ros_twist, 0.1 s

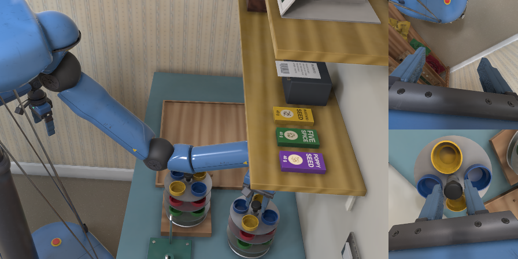R 411 -687 1033, -1 0 -100, -33 95 0, 39. L 181 207 906, 1 0 -100, 0 100 0, 94. Base. Camera -373 -1149 2085, 55 52 -65, 71 -70 5

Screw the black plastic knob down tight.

right_twist: {linear: {x: 0.001, y: 0.000, z: -0.003}, angular: {x: -0.01, y: 0.00, z: 2.11}}
right_gripper: {position: 0.038}
left_twist: {linear: {x: 0.000, y: 0.000, z: 0.000}, angular: {x: 0.00, y: 0.00, z: 0.00}}
left_gripper: {position: 0.094}
cmd_vel: {linear: {x: 0.000, y: 0.000}, angular: {z: 0.00}}
